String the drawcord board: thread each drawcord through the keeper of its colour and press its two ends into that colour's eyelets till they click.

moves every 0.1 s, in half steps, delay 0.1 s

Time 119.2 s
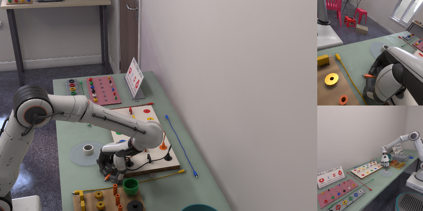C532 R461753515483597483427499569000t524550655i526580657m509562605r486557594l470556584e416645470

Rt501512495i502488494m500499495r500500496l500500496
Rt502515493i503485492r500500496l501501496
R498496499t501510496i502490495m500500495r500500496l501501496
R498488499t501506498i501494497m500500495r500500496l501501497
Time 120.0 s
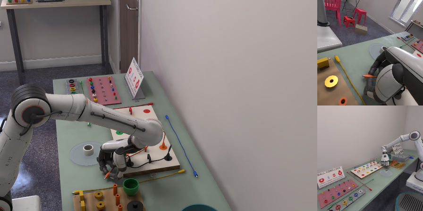C532 R461748516484597484430500571000t524551654i526579657m509561595r486558585l470558576e413643468

R499478539510546486500m500501496r500501496l500501497
R498480548512554483500t501508497i501492496
R498482549513556479500t502509496i502491495m500502498r499502498
R498482549511558476500t502511495i502489494
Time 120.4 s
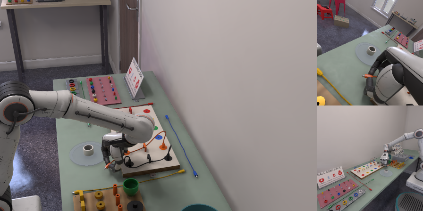C532 R462744525490599495458500591000t524551654i526579657m509562590r486559581l469559573e399637462

R497482551509558476500t502512495i502488494r499502499
R497482551507556475500t502514494i503487493
R498484549503554476500t502515493i503485492
R499486539502546480500
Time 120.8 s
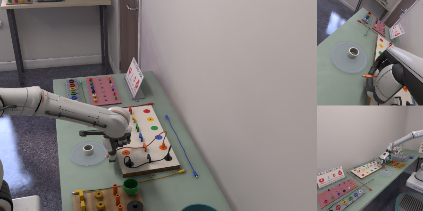C532 R463741537505600500500500600000t524552654i527579657m509564589r485561580l469559573e382634456

R500488529501534482500
R499492518502522486500
R498494514501516490500
R498496512500514492500
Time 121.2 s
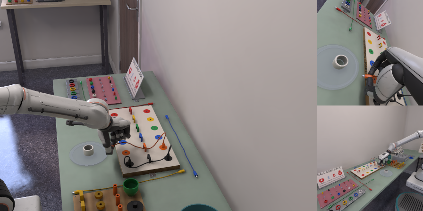C532 R463739543515599498524498597000t524552654i526578657m509564589r485561580l469559573e376634452

R498494512500514492500
R500496508498514493500
R502496509498512493500
R502496509498512491500
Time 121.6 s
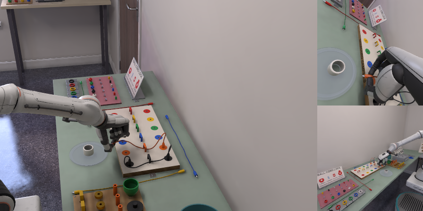C532 R463738545519598495535498594000t524552654i526578657m509564589r485561580l469559573e375634451

R500496506498514491500
R500496506498514493500t503513494i503487493m500501499
R502496507496512493500t503515494i503486492
R502498507496512493500
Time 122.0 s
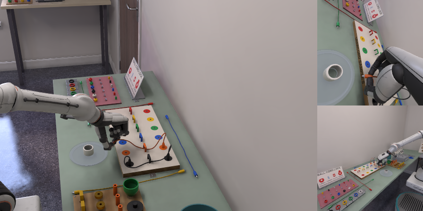C532 R464737547524597491544498590000t524552654i527579657m509564589r485561580l469559573e375634450

R502498509498514493500
R504496507497516491500t503514493
R505496504495516490500
R505496504493516489500
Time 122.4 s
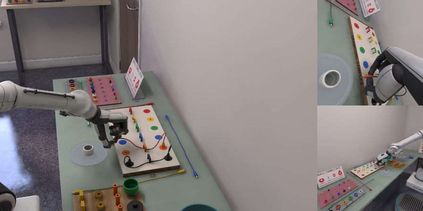C532 R465737549528595486552497585000t524552654i527579657m509565588r485561580l469559573e376634451

R505498504493516489500
R505498504493516489500
R507498504491518487500
R512500502483528480500
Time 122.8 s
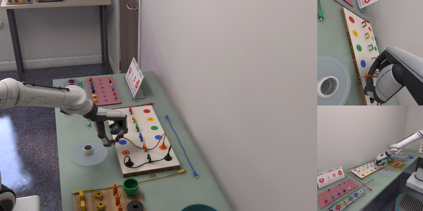C532 R466737549533591476564497577000t524552654i527579657m509565588r485561580l469559573e379634456

R521504498475540474500
R528504496467544469500
R530504490461544470500
R529506488458542473500
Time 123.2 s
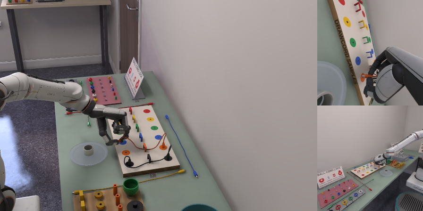C532 R471737548538580454581496559000t524552654i527579657m509565588r485561580l469559573e385636470

R527510487461540478500
R516516490472526488500
R506516493487512496500
R500508494494504498500
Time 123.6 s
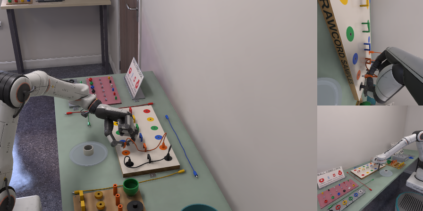C532 R476738545531559426593495535000t524552654i527579657m509565588r485561580l469559573e393646494

R499502496
R499500498498498499500
hold
hold
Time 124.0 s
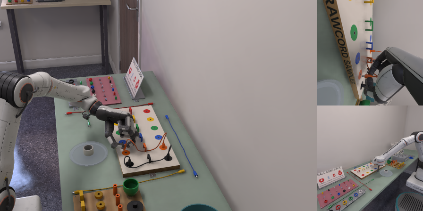C532 R476739544532557424593495535000t524552654i527579657m509565588r485561580l469559573e394646495

R502502499
R504504499
R506506500
R507506498
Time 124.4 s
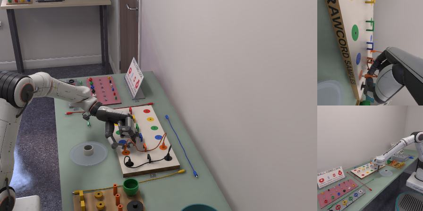C532 R476740544532557424593495535000t524552654i527579657m509565588r485561580l469559573e394647496

R506506495t503513495i502487493l500500499
R504502493t503508497i501491495r500501499
R504502493t502506497i500493496
R504500495
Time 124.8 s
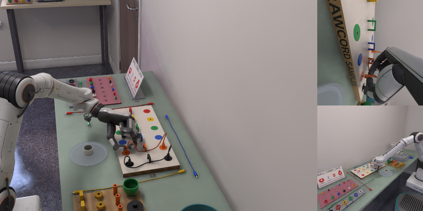C532 R478741544531557424593495535000t524552655i527579657m509565588r485561579l469559572e395647496

R504502495t502507497
R506502493
R504502495t502508497
R501502498t503510497i502491496
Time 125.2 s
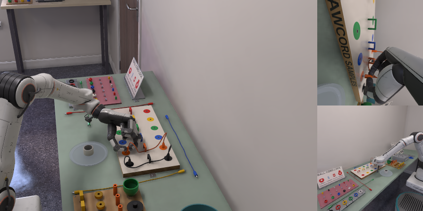C532 R479742543531557424593495535000t524551654i526578657m509564588r486562579l468559572e395647496

R498502499t503511496i502490495
R496502501t503513495i502489494
R493502502t503514494i502487493
Rt504515493i503486492
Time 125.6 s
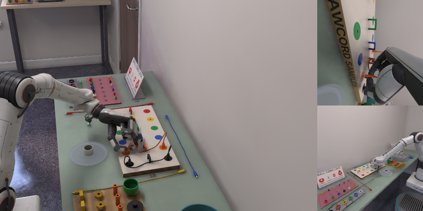C532 R478742544532558425593495535000t523551654i526579657m509564588r486562579l468559572e395647496

hold
hold
R496502499t505521490i504479487m500499501r500499500l501500501
R492504498t506525487i505476484
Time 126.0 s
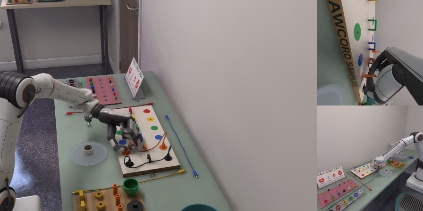C532 R478742544532558425593495535000t524552654i527579657m509564588r486562579l468559572e395647496

R490506497t506526486i505475483
R490506497r500501500
R490512497
R489516495
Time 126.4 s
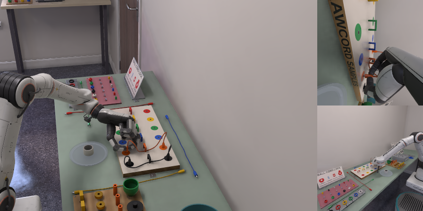C532 R477742544532558425593494535000t524553654i526579656m509564589r486561580l469559572e395647496

R489518495
R492522493
R493520494
R492522493t504525486i505475485
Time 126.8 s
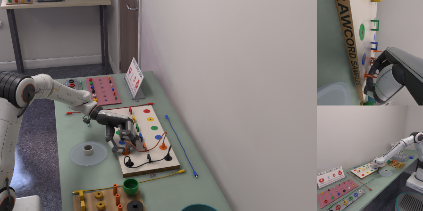C532 R476744544532558425593494535000t524553654i526579656m509564589r486562580l469559572e395648497

R491522495
R490520497
hold
hold
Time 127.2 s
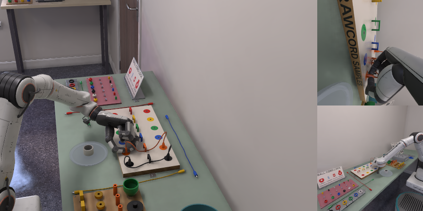C532 R476745544532559425594494535000t520554653i526579657m509564589r486562580l469559572e395648497

hold
hold
R493516494
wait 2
R497506497498500501500t504513495i503486493
R499498498500500500500t500499500i500499500
R499498498i499500500
Rt499499499i499501499
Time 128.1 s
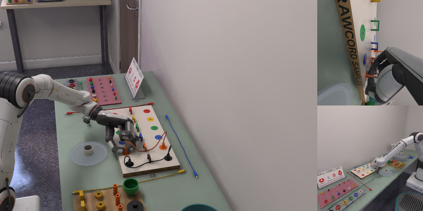C532 R476744544532559426594493535000t520552654i527581658m509564589r486562580l469559572e394648497

Rt500499499i500501499
Rt500498499i500502499
Rt502491502i499509500m500499506r500497504l501498503
Rt503492501i498509499m500498510r500498504l501496505
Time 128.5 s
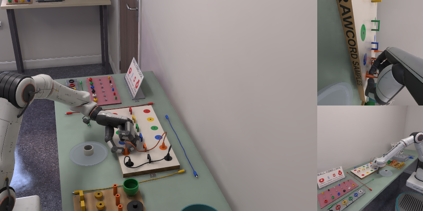C532 R476745544532558425594494535005t520548653i526585657m509563591r486561581l469559573e394648497

Rt503496501i499505500m500498510r500497509l501498507
Rt503500500m500500508r500499506l500499505
R500496500t502505500i500498500m500501507r500498508l501500507
R498490506i501495500
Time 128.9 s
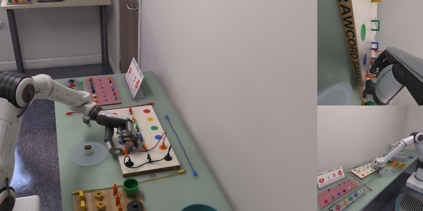C532 R476744544532558425594494535011t524544654i525591657m509561602r486558589l469556580e394648497

R495480511
R496468522502498501500t500498501i500499500l500500501
R501456532508496502500t501504498i501495497m500500498r500501498l500500499
R516444543517490507500t500499500i500498500m499500500r500501500l500499500
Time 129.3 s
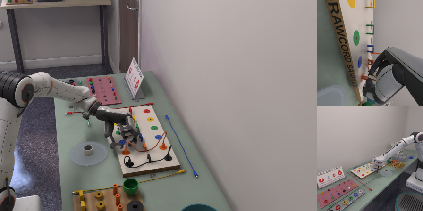C532 R476738549532560427593494536005t525548654i525586656m509562605r486557593l470556584e393647496

R533438552524484511500t500502499i500497499m499500500l501500500
R549442561531480514500t500508497i501492497m500500497r500500498l501501497
R557454567533478516500t500501500i500499500m501500500r500500501l501500500
R563472575535476517500t501504499i501495499m500500498r500500498l500500498
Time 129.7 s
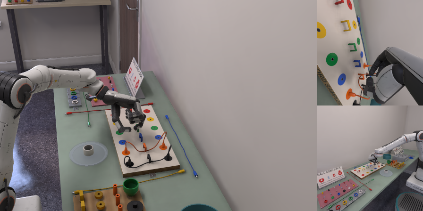C532 R485727564534577445588495547000t525553652i526580654m509562603r486557592l470556583e395644490

R568486581536476519500t500495503i499505503m500500503r500500502l500500502
R569494581534476519500i499504502
R571496582534476519500l500500502
R571500582535478521500
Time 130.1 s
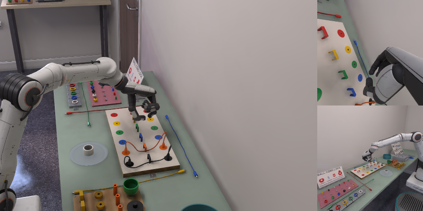C532 R498726581530590467580495559003t525549654i526584657m509562606r486557594l470556584e401647492

R572502580533478522500
R569514575529478523500
R563532569527480523500
R555558560523484521500
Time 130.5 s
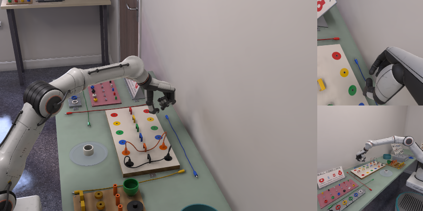C532 R514730602513599491569497572003t525548655i525585657m509562606r486557594l470556585e419661501

R544574549517488520500
R533572537512490516500
R522554525509492513500
R511528512
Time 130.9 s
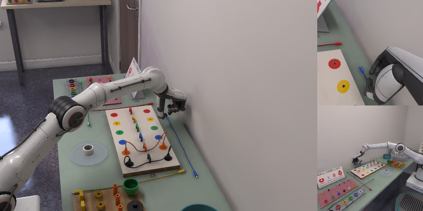C532 R520745612501600499563501577003t525548655i525585657m509562606r486557594l470556585e431679508

R504508501
hold
hold
R501512502500494500500t500499500i500502500
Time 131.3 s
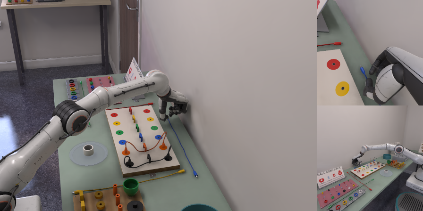C532 R521746612500600500563500577003t525548655i525585657m509562606r486557594l470556585e432680509

R505522506500490500500
R505526506502490501500
R501520504502494501500
R501516502
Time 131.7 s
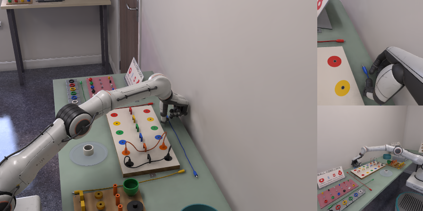C532 R522751613500600500558500581005t525548655i525586657m509562606r486557594l470556585e434684509

R500512500
hold
R499502498
hold
Ri499501501
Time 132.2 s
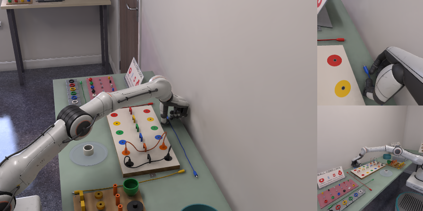C532 R522752614500600501558499581005t525548655i526586656m509562606r486557594l470556585e434686510

Rt500503500i500498501
Rt500505500i500496501
hold
Rt499504500i500495500
Rt500503500i501495500
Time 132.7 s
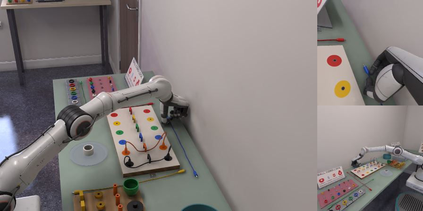C532 R522752614500600501558499581000t525552655i526582656m509562606r486557594l470556585e434686510

Rt500503500
Rt500504500i500496501
Rt500504500i500496501
Rt500504500i500496501
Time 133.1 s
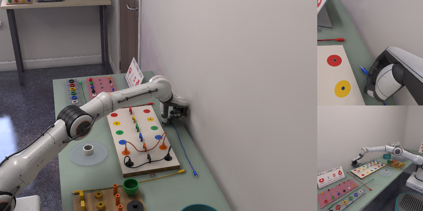C532 R522752614500600501558499581000t524555655i526578656m509562606r486557594l470556585e434686510

Rt500505499i500495500
Rt501506499i501495499
Rt501503498i501498499
Rt501506496i501494497m500500497r500500497l501500498
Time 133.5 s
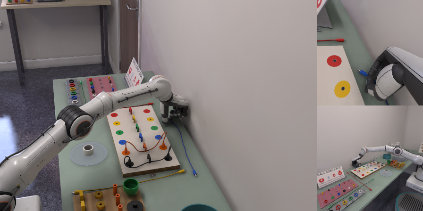C532 R522752614500600501558499581000t524557656i527575657m509562606r486557594l470556585e434686510

Rt501510494i501491495m500499495r500500496l501500496
Rt502511494i502490495r500500496
R497494495m500500495r500500496l501501496
R497486495500498500500t502511495m500500495r499500496l501501496
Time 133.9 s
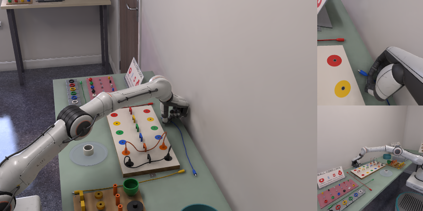C532 R522752614500600501558500581000t524557655i527575657m509561601r486557590l470556581e434686510

R497466495501496498500m500500496r499500496
R494444492501494498500m500500496r500501496l500501497
R484420485500486500500m500500496r500501496l500501497
R474404475500478500500m500500496r500501496l500501497
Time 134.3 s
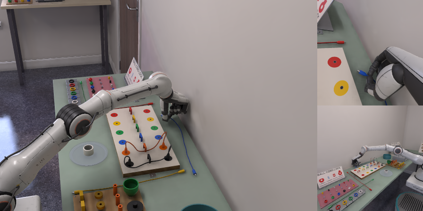C532 R521744613501600501555499584000t525557656i528575657m509561595r486558584l470557576e434682508

R463402464500470500500m500501496l500501497
R449412453499466502500r499502498
R437430439499460502500m500502498r499502498l500501498
R430446429499456502500
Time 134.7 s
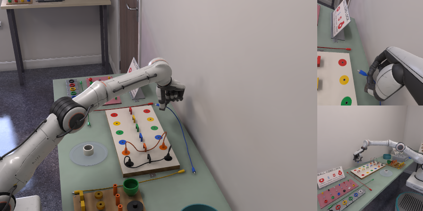C532 R513725605501600501534499594000t525557656i528575657m509562590r486559581l469559573e429667499

R445474427499456504500r500502499
R471504429499456504500
R506542433499458504500
R534566435497460503500
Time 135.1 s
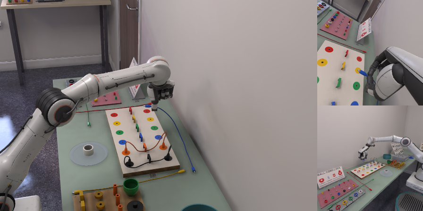C532 R503721592502600502505498600000t525557656i528575657m509564589r486561580l469559572e426659492

R541580439496464505500
R531578445499470504500
R505566456499480502500
R480550471499490502500
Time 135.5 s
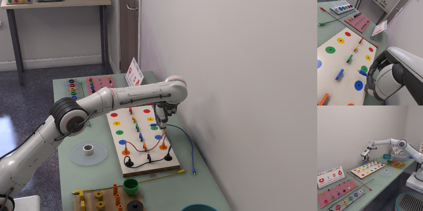C532 R511739578501600501476499597000t525557656i528575657m509564589r486561580l469559572e436668490

R472534481
R479524487
R490512493
R497502497500498500500
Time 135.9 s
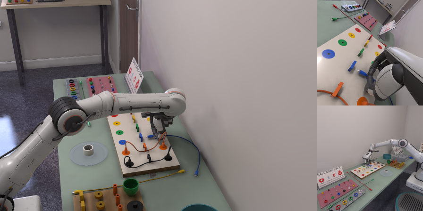C532 R507746574500600501474499596000t525557656i528575657m509564589r486561580l469559572e434664488

hold
R499498498
hold
hold
